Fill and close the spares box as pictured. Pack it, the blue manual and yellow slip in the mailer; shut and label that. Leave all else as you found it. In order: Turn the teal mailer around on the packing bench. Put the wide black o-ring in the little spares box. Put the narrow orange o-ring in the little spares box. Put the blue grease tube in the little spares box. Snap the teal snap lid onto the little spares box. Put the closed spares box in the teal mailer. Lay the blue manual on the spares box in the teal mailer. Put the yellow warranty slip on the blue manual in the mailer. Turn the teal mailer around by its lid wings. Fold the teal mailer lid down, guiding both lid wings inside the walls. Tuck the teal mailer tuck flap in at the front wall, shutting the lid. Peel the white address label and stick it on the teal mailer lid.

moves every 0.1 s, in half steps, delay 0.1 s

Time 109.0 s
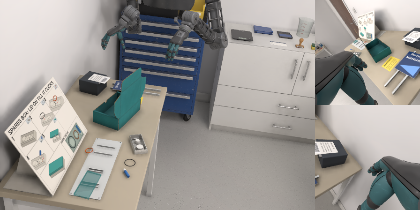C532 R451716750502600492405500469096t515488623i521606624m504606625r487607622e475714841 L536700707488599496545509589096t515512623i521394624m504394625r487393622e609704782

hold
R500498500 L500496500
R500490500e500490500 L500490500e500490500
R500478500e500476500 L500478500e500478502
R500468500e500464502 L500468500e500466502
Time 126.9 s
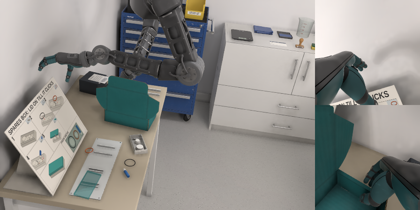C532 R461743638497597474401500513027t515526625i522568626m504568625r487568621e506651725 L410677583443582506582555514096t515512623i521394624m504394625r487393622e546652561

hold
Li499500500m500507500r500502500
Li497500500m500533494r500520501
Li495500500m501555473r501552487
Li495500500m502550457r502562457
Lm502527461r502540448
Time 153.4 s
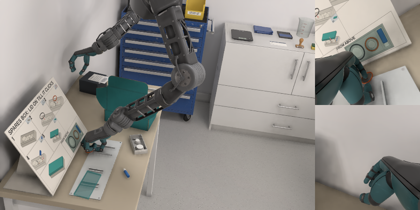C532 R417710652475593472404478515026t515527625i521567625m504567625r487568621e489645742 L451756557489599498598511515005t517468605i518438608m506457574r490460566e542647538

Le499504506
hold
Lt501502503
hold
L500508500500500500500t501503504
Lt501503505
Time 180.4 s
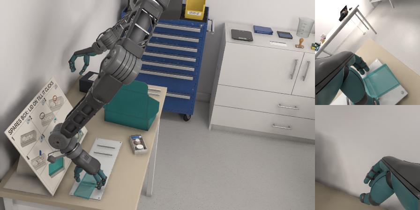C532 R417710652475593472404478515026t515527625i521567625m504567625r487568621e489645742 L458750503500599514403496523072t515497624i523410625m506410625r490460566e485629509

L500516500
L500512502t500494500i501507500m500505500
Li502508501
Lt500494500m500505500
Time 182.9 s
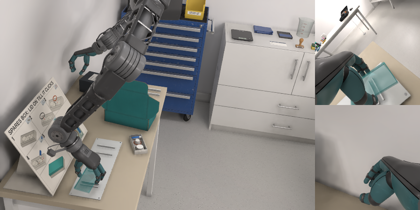C532 R417710652475593472404478515026t515527625i521567625m504567625r487568621e489645742 L458743503499599514403496523055t515488624i524419625m506418625r490459560e488623504

L556498597481482509500
L555498600481480509500t501479497i499509499m500511498r500499499
L554496598483480507500
L558494595487478504500t501477497i500511499m500513497r500499498
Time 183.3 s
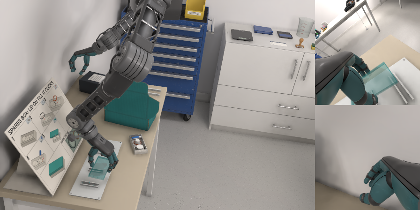C532 R417710652475593472404478515026t515527625i521567625m504567625r487568621e489645742 L469742522491600500401491512054t516488624i523418626m506418626r490458560e494622502

L556492594492478503500t501476496
L556490594498478502500t501475496i499511499m499513497e509510506
L555488592502478500500t501473495i499512499m499514497r500500499
L555490592504476497500
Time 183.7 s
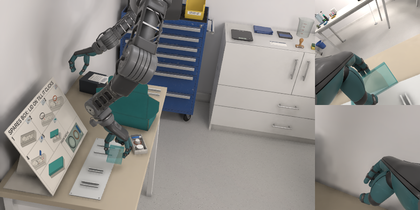C532 R417710652475593472404478515026t515527625i521567625m504567625r487568621e489645742 L481740542489599492401489497054t516488624i524419625m507419626r490457558e498624503

L557494591507476495500t502471494i499513498m500515496
L557500591511478492500
L553510590511478492500t502471494i499514498m499516496r499499499
L546518585510480490500
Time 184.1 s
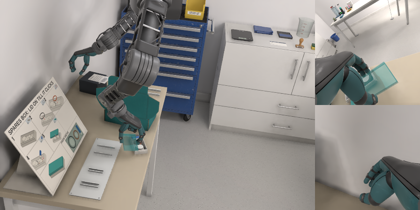C532 R417710652475593472404478515026t515527625i521567625m504567625r487568621e489645742 L494739561494600494402493480054t516488624i523419625m507419625r490458557e500629506

L530514551507488493500
L509504517
hold
L500500498
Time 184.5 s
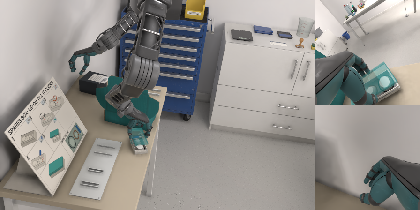C532 R417710652475593472404478515026t515527625i521567625m504567625r487568621e489645742 L500742573499600499405498470054t516488624i523419625m506419625r489457556e501634510

L500504500
L500518502
L501532504
L501530504
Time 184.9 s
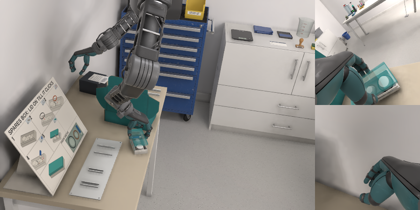C532 R417710652475593472404478515026t515527625i521567625m504567625r487568621e489645742 L500743573499600499404499470054t516488624i523419625m506419625r489457556e501635510

L500522502
L500516500
L500514500
L500514500
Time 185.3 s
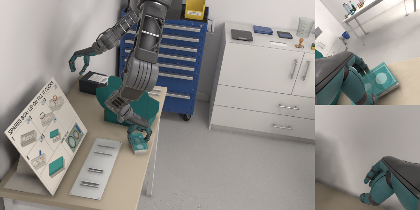C532 R417710652475593472404478515026t515527625i521567625m504567625r487568621e489645742 L500749574499600499404499470054t516488624i523419625m506419625r489457556e500638513

L500514498
L500510500
hold
L500498500
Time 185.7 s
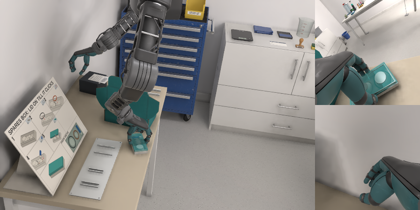C532 R417710652475593472404478515026t515527625i521567625m504567625r487568621e489645742 L500750574499600499404499470054t516488624i523419625m506419625r489457556e500638514

L500488498
L500478498
L498468498
L498462500
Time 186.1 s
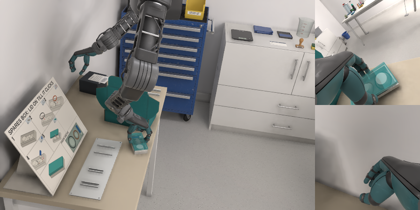C532 R417710652475593472404478515026t515527625i521567625m504567625r487568621e489645742 L500748574499600499404498470054t516488624i523419625m506419625r489457556e500637513

L500460502e499478482
L500474500
hold
hold
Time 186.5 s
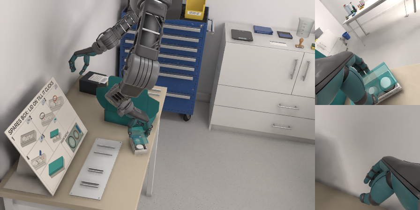C532 R417710652475593472404478515026t515527625i521567625m504567625r487568621e489645742 L500740574499600499404498471054t516488624i523419625m506419625r489457556e500633509

L500518502
L500534502
L500536502
L500528500
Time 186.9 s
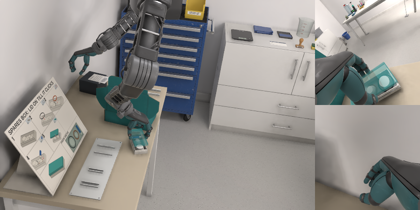C532 R417710652475593472404478515026t515527625i521567625m504567625r487568621e489645742 L500744574499600499404499470054t516488624i523419625m506419625r489457556e500635511

L500522498t501470494m501514497
L500518500
L500514500
L500514500
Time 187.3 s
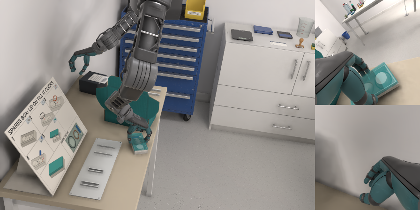C532 R417710652475593472404478515026t515527625i521567625m504567625r487568621e489645742 L500749574499600499404499470054t515488624i523419625m507419625r489457556e499638514

L500516500
L500520500
hold
L500512498
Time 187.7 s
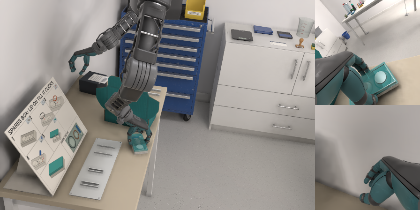C532 R417710652475593472404478515026t515527625i521567625m504567625r487568621e489645742 L501751574499600499405499470053t515488624i523420625m507419625r489457556e499639515

L500500498t502470494m498515497
L500488498
L500478500
L498466500
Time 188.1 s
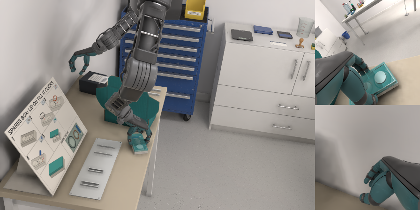C532 R417710652475593472404478515026t515527625i521567625m504567625r487568621e489645742 L501750574499600499404499470054t515488624i523419625m506419625r489457556e500638514

L500458498
L500456500
L500472500
hold
